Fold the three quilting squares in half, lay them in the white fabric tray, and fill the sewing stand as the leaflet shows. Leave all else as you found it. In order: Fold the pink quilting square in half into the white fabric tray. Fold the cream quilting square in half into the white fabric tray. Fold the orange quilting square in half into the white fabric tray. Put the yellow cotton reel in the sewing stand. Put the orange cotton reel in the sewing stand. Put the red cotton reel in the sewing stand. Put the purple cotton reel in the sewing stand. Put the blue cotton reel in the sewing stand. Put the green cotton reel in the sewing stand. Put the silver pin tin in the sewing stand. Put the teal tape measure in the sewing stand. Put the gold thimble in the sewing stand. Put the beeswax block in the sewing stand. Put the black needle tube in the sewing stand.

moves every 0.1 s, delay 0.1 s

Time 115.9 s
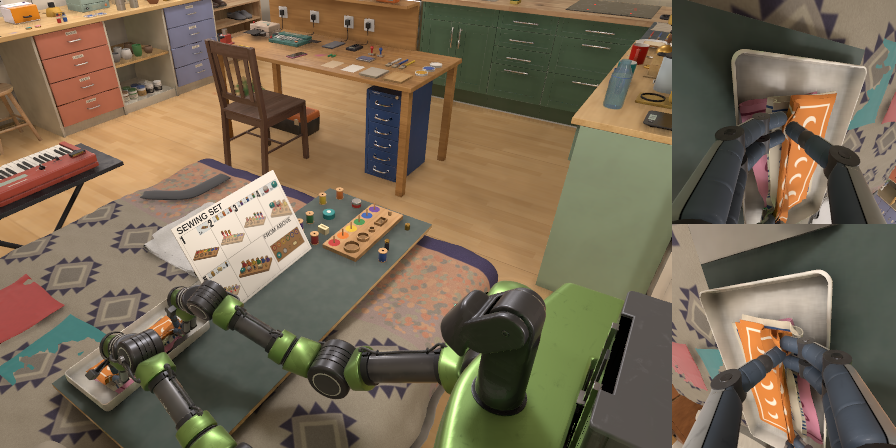C534 R390749492468592522575539446000t500494644i512505646m488505646e501726435 L362749453468592522424461552000t500510646i512494646m488495647e456724370

R508500496498500497500 L505500495498500497500
L504500496
L503500497499500499500
R503500499
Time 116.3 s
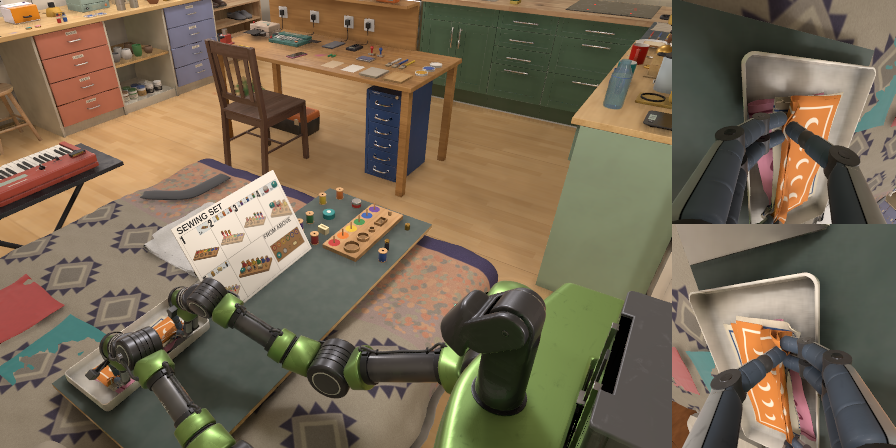C534 R392750491471594520576535445000t500494644i512505646m488505646e500725435 L363749452471594520423465553000t500510646i512494646m488495647e455723370

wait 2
Rt500522488i500482491m500482491 Lt500475486
Rt500513492i500490494m500490494 Lt500483491i500510494m500512493
Rt500497499i500505499m500505499 Lt500500497i500495499m500496498
Rt500485501i500513500m500515500 Lt500511499i500485500m500485499
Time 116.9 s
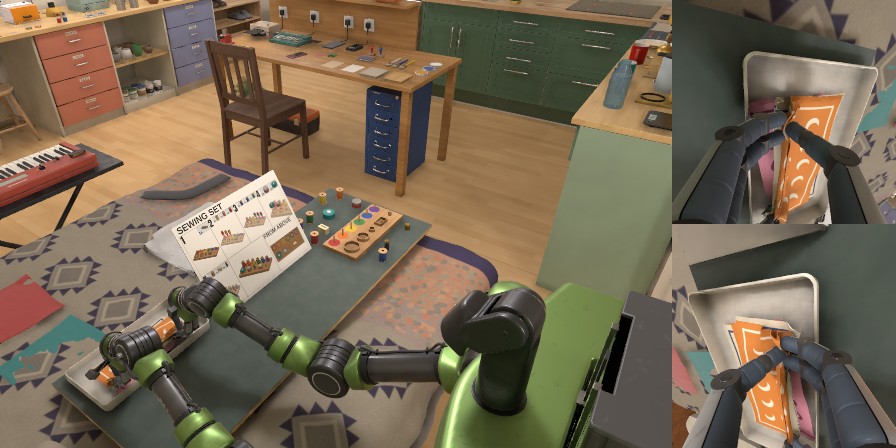C534 R392750491472594519576534445000t500494644i512505646m488505646e500725435 L364750452472594519423466554000t500510646i512494646m488495647e455723370

Rt500482502i500518501m500517501 Lt500514500i500484500m500483500
Ri500515501m500514501 Lt500513502i500487501m500485501
Rt500494501i500508501m500506501 Lt500506501i500494501m500493501
Rt500499500m500504501
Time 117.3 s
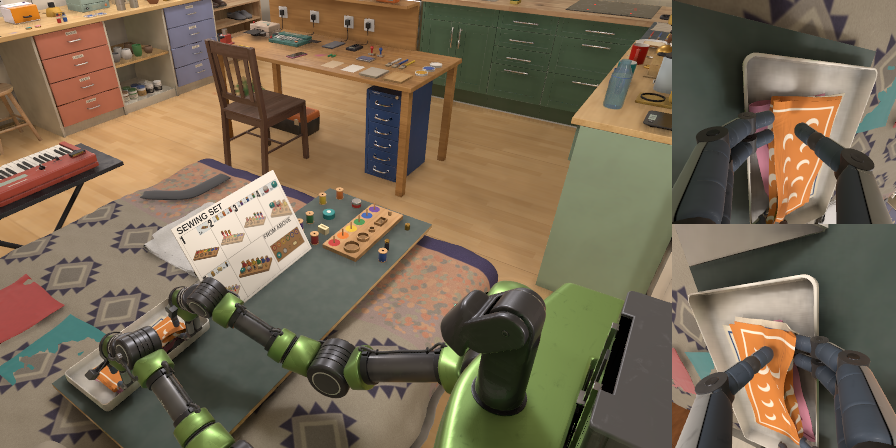C534 R392750491472594520576534445024t500478646i512519646m488519646e500725435 L363750452472594519423466554025t500522645i512480646m488480646e455723370

Ri500503501
R502499498499500499500 L503498498500500499500
R502497498499500498500i500504501m500503500 L503497498499500498500
R502496499498500498500 L502494498
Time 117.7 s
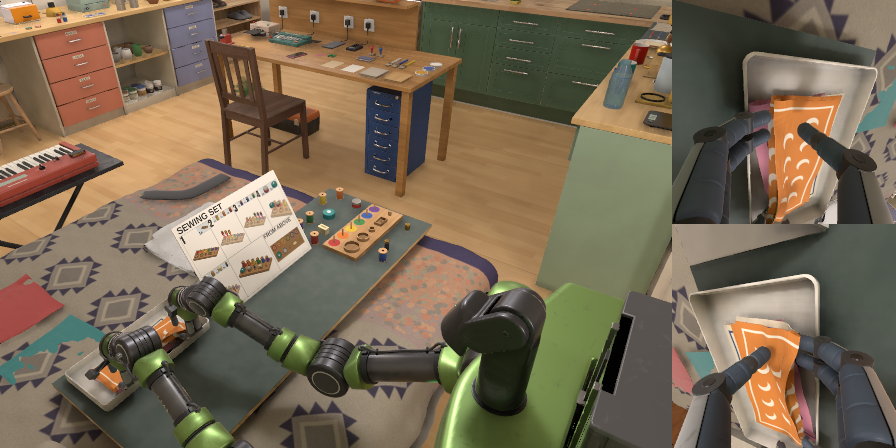C534 R392749491472594519576534445027t500477646i512521646m488521647e500725435 L364749452472594519423467554029t500524645i512478647m488478647e455723370

R502495499499500498500 L502493498499500498500
R502494500499500498500i500501500m500499500 L502492498499500498500
R502493499499500498500i500499500m500499500 L502491498499500498500
R502492499498500498500 L502490498499500498500
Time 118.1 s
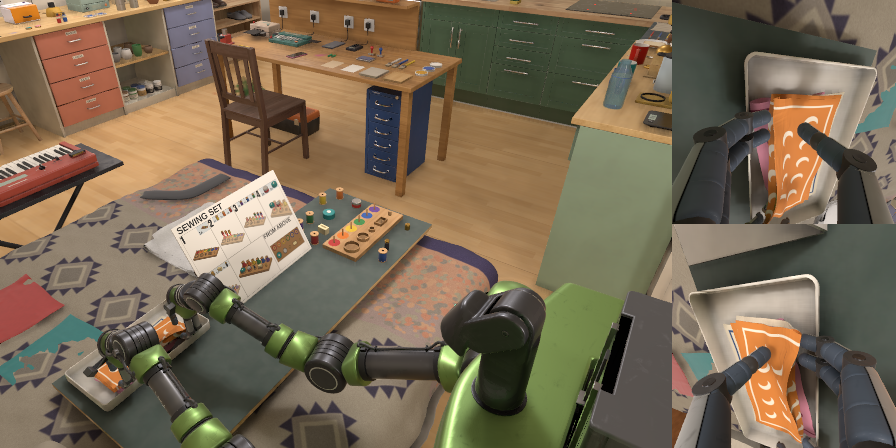C534 R392748491475595517577531444029t500477646i512524647m488523647e499722436 L364748452475595517422470554029t500524645i512478647m488478647e454720371

R502492499498500498500i500498500 L502489498499500499500
L502491498
hold
R503497499
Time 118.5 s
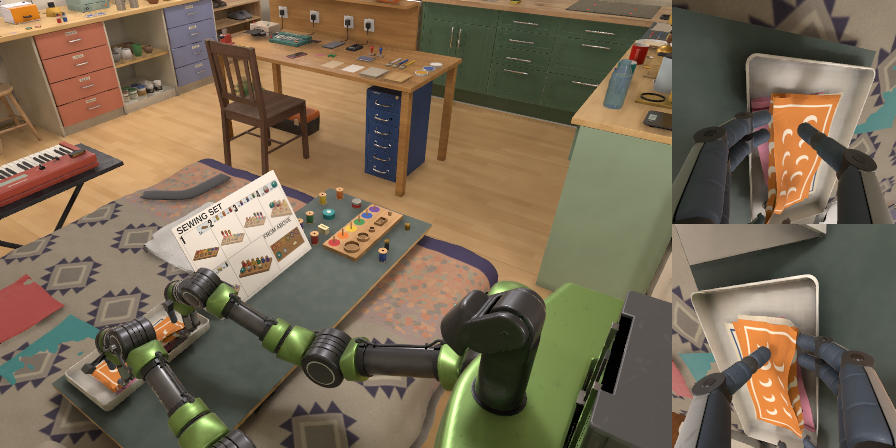C534 R391746491477596515578528444028t500477646i512522647m488522647e498718436 L364746452477596516421472555029t500524645i512478647m488478647e453717372

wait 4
R502497498 L501495498
hold
hold
R502497499
hold
hold
hold
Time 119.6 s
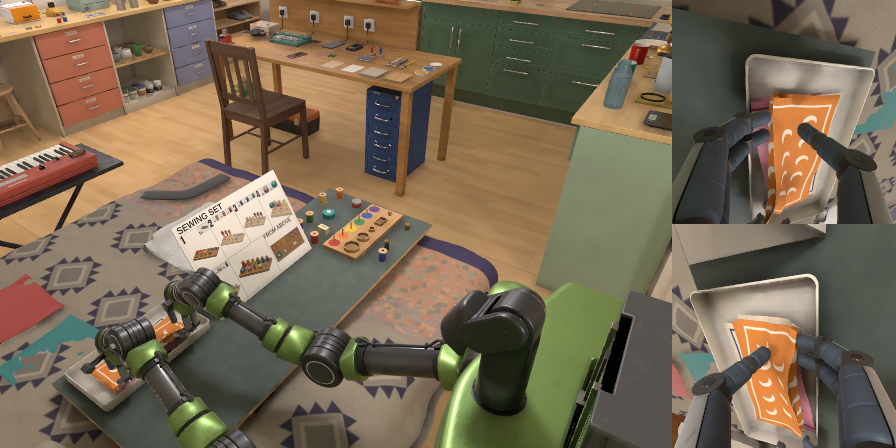C534 R391746491477596515578527444028t500477646i512522647m488522647e497718436 L363746452477596516421472555029t500524645i512478647m488478647e453717372

R505497497500500500500 L505496497500500500500
R508498495500500499500 L508497494500500499500
R512497492499500498500 L512497491499500498500
R516495490499500498500 L514495489499500498500
R518492488498500497500 L517492487498500498500
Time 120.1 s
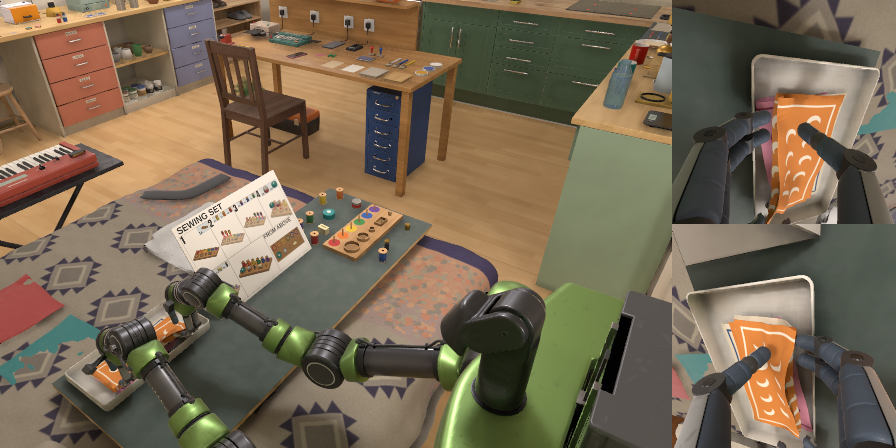C534 R393746490479597515578526444028t500477646i512522647m488522647e498719436 L365746451479597515421474555029t500524645i512478647m488478647e453718372

R520491486498500497500 L520490485498500497500
R521489486497500496500 L521488485497499496500
R520485486497500496500 L521486485497499496500
R519481487497500496500 L520481487497499496500
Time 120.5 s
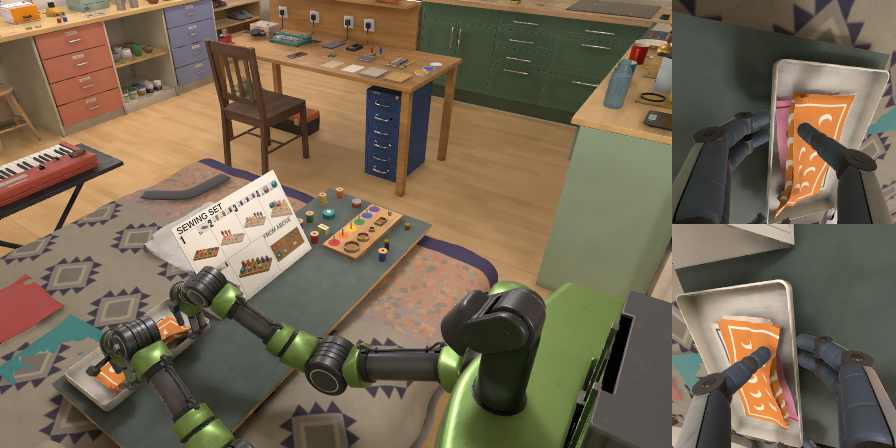C534 R398744486481597513579522443028t500477646i512522647m488522647e500724435 L370744447482597513420478555029t500524645i512478647m488478647e455723370

R518478488498500496500 L519479487497499496500
R515476490498500496500 L516477489498499496500
R513475492498500496500 L513475491498499496500
R511474493498500496500 L511474492498499497500
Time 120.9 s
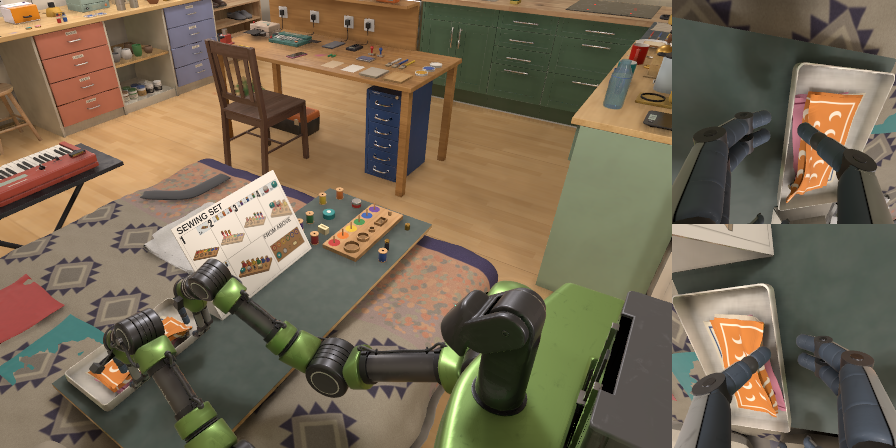C534 R404737483485598510580518443028t500477646i512522647m488522647e499724434 L376737443486598510418483555029t500524645i512478647m488478647e456723371

R510473494498500497500 L509473493498499497500
R508472495498500498500 L508472494498499497500
R507472495498501498500 L507472495
R506474496 L506473496499500498500
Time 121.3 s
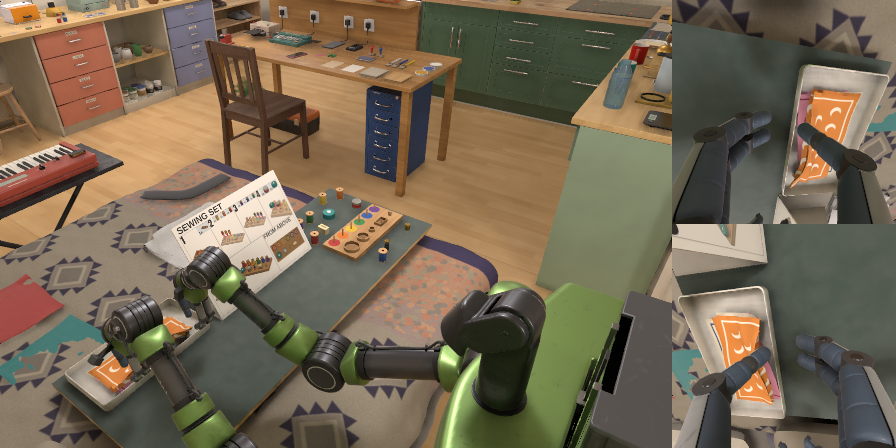C534 R407729481489599507581513442028t500477646i512522647m488522647e498720435 L379729441489599508417487554029t500524645i512478647m488478647e454719372

R505477497499501498500 L505476497499500499500
R503481498 L503480498499500499500
R502486499 L502485498
R502491499
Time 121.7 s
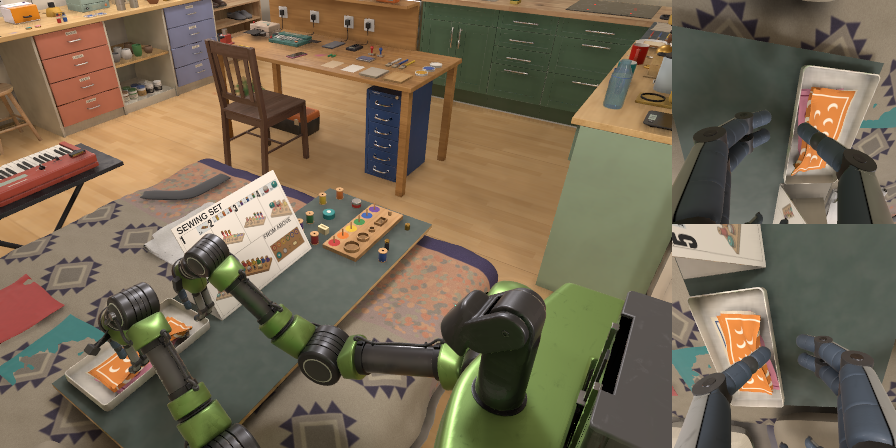C534 R408721480491599506580511441028t500477646i512522647m488522647e496715436 L380721440491599506417489554029t500524645i512478647m488478647e453714374

hold
L502499499
hold
hold
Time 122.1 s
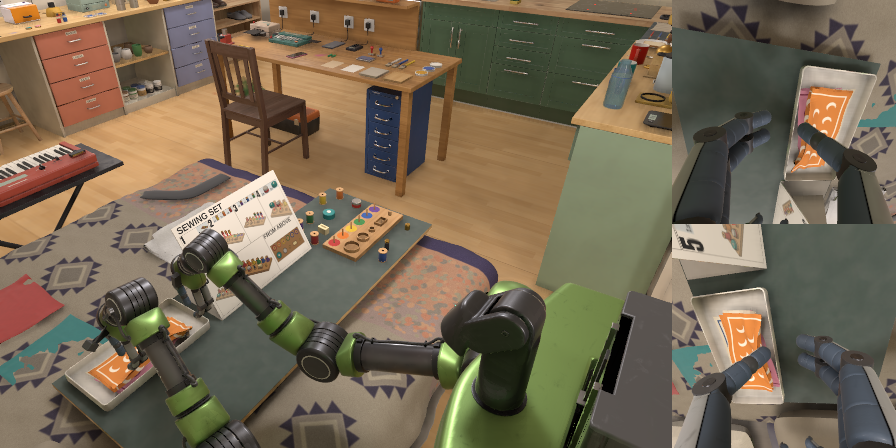C534 R408718480491599506580511441028t500477646i512522647m488522647e495713436 L380718440491599506417489554029t500524645i512478647m488478647e453713374

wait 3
R502501499
Re498487503 Le496487500
L501501499
Re499485503 Le497485499
Re500485503 Le497485499
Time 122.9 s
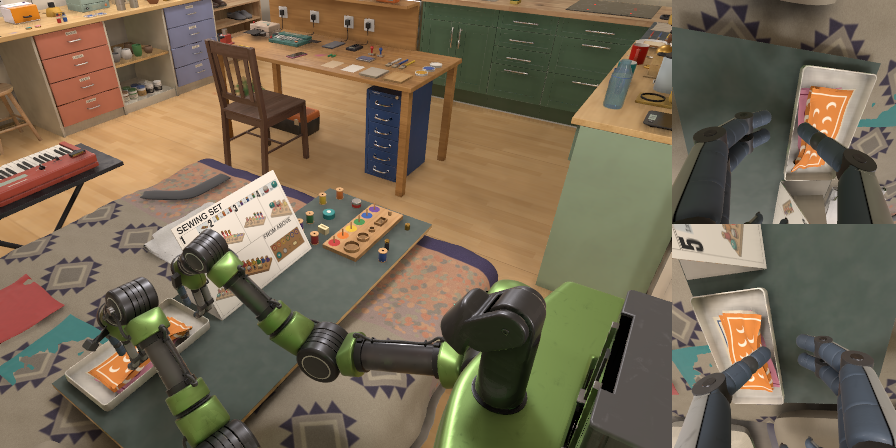C534 R408718480491599506580511441028t500477646i512522647m488522647e495713436 L380718440491599506417489554029t500524645i512478647m488478647e453712374

R501500499e500483503 Le498484499
Re500483503 Le498483499
Re500482502 Le498483499
Re501481502 Le498481498
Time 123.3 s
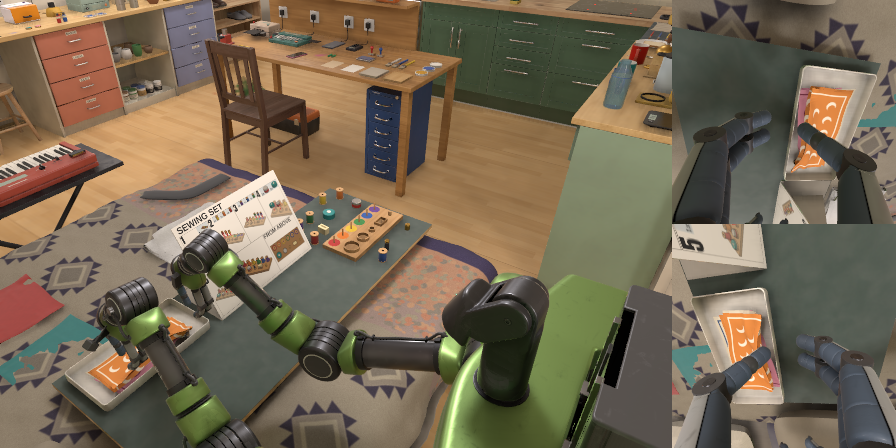C534 R408718480491599506580511441028t500477646i512522647m488522647e496711435 L380719440491599506417489554029t500524645i512478647m488478647e454711373

Re501480502 Le499480498
Re502479502 Le499479498
R502501499e502478502 L502501498e499478498
Re502476502 Le499477498
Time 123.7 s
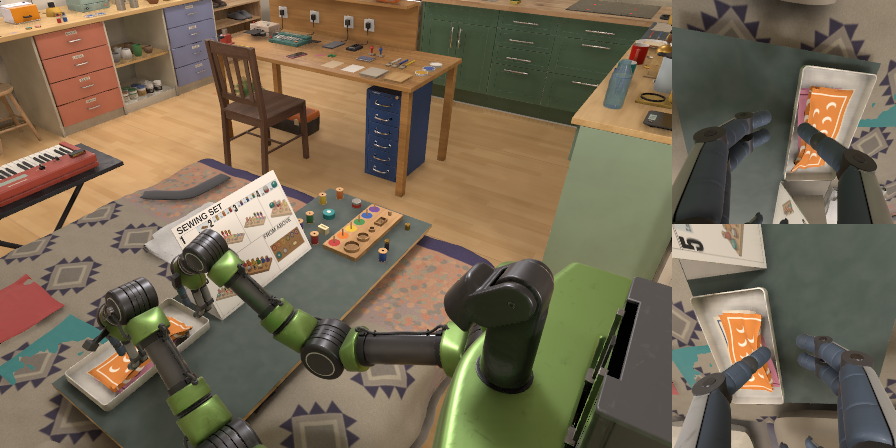C534 R408719480491599506580510441028t500477646i512522647m488522647e498709435 L380719440491599506417489554029t500524645i512478647m488478647e455709372

Re502475502 Le499476498
Re501474502 Le499474498
Re501473502 Le499473498
Re501472502 Le499472498
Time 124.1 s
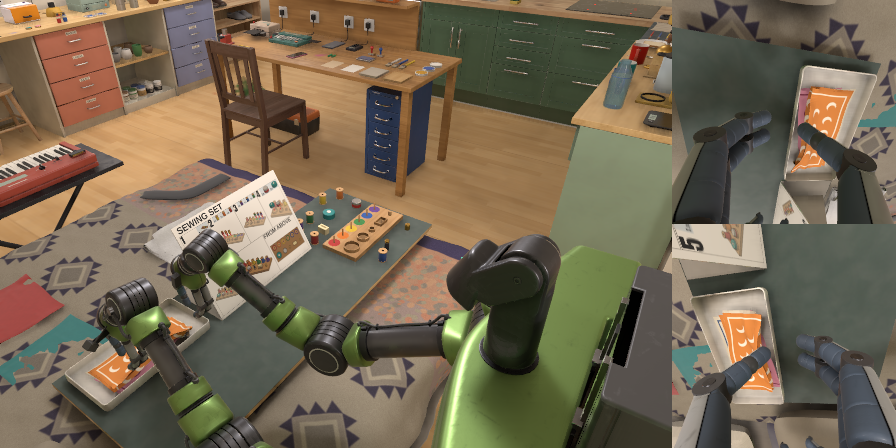C534 R408719480491599506580511441028t500477646i512522647m488522647e500705434 L380719440491599506417489554029t500524645i512478647m488478647e456705370

Re501471502 Le498471499
Re500470502 Le498470499
Re500469502 Le498469499
Re500468503 Le498468500
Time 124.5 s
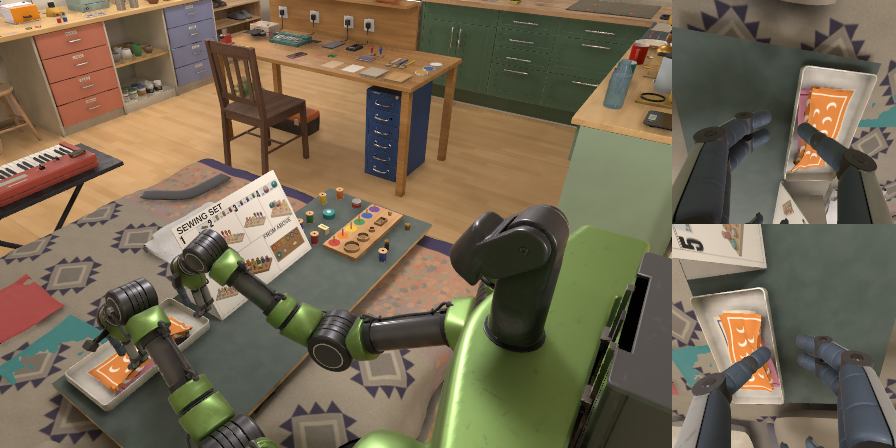C534 R408719480491599506580511441028t500477646i512522647m488522647e502700433 L380719440491599506417489554029t500524645i512478647m488478647e458700368

Re499467503 Le497467500
Re499467503 Le497466501
Re498466503 Le496465501
R502500499500500500500e497465504 Le496465502
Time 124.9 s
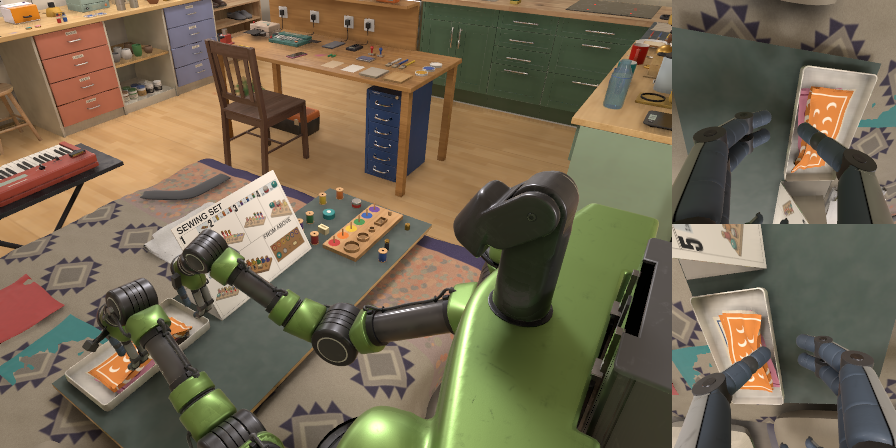C534 R408719480491599506580510441028t500477646i512522647m488522647e505695432 L380719440491599506417489554029t500524645i512478647m488478647e460694367

Re496464504 Le495464502
Re496463504 Le495463503
Re495462504 Le494462503
Re495462504 L502499498e494461504
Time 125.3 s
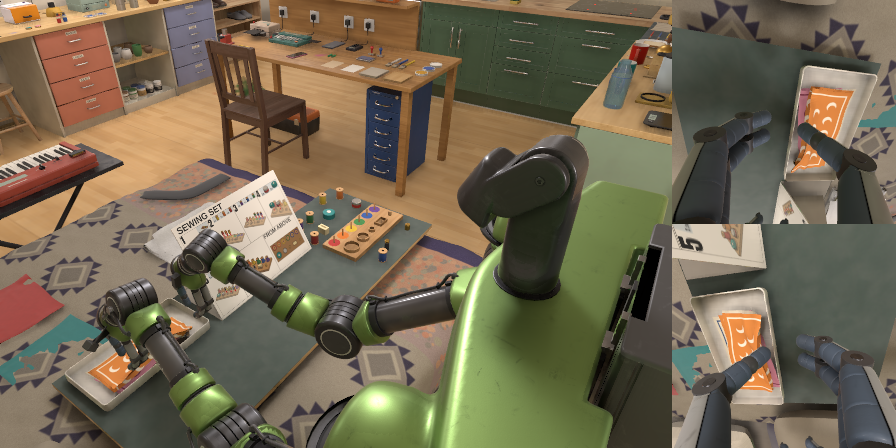C534 R408719480492599506580510441028t500477646i512522647m488522647e507688431 L380719440491599506417489554029t500524645i512478647m488478647e461688365

R502498499e494461505 L502498499e493461505
Re493462505 L502498499e492462505
R501497499500500501500e492463506 L501497499e491463506
R501497499e491464506 L501496499e491464507
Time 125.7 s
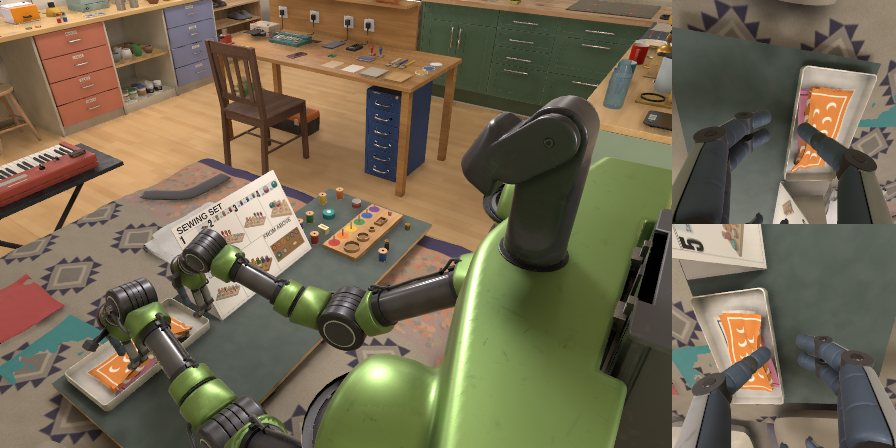C534 R408718480492599506580510441028t500477646i512522647m488522647e509681430 L381718440491599506417490554029t500524645i512478647m488478647e463681364

R501496499e490465506 L501496499501500501500e490465507
R501496499e489466506 L501496499e490466507
R501495500501500501500e489467507 L501495500e490467508
R501494500e488469507 L501495500e489468509
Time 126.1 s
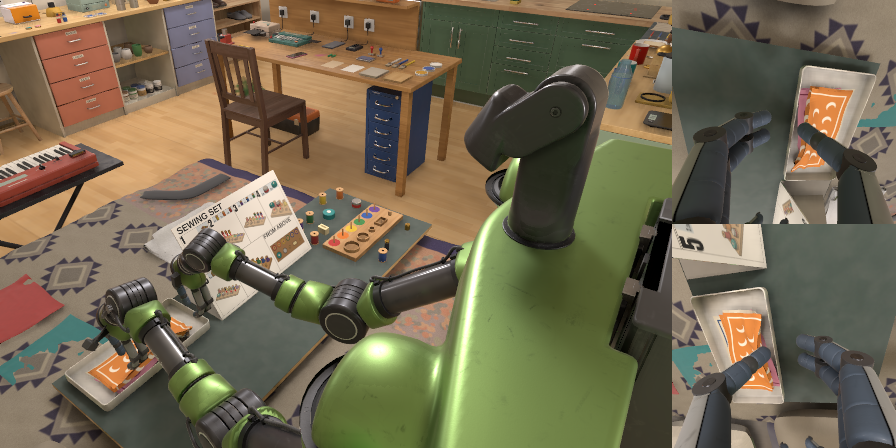C534 R408718480491599506580510441028t500477646i512522647m488522647e509676430 L380718440491599506417489554029t500524645i512478647m488478647e463676363

Re488470507 L501494500e489469509
R500494499 L500493500e488470509
R500493499501500502500 Le488472509
hold
